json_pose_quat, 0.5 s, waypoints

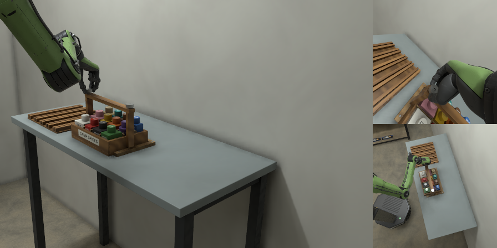R 478 -392 180, -3 -6 -100, 72 -69 2, 20, tips 14 28 124, 24 62 125, 6 62 125, -10 41 57. Base. Camera -1087 -492 557, 93 -18 -32, -17 -98 4
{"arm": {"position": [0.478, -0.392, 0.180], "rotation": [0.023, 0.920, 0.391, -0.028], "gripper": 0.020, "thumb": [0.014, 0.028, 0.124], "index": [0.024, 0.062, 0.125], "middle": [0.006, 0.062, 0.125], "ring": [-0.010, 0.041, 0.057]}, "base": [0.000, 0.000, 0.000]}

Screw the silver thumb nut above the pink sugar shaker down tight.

{"arm": {"position": [0.477, -0.395, 0.180], "rotation": [-0.081, 0.995, -0.009, 0.065], "gripper": 0.005, "thumb": [0.017, 0.045, 0.119], "index": [0.023, 0.055, 0.122], "middle": [0.006, 0.056, 0.122], "ring": [-0.010, 0.042, 0.056]}}
